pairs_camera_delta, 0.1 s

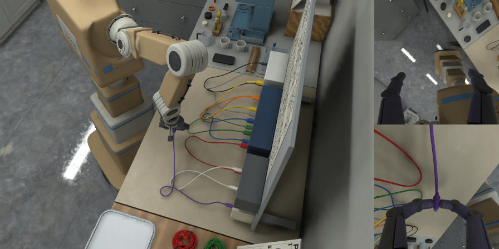R -51 18 1334, 5 31 95, -99 -7 8, 6, tips 0 -12 129, 0 11 129. L -189 -786 1392, 3 57 82, 57 66 -48, 126, tips 0 75 146, 0 -74 147. Base. Camera 1177, -3 -57 -82

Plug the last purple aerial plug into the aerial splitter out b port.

R: position x=+19 y=+20 z=-46 rotation rx=+0.0 ry=+7.4 rz=+10.4 grip=-6 thumb thumb_x=+0 thumb_y=+14 thumb_z=-9 index index_x=+0 index_y=-23 index_z=-17 | L: position x=+0 y=+1 z=-1 rotation rx=+0.0 ry=+0.1 rz=-0.1 | base forward=+0 left=+0 turn_left=+0.0
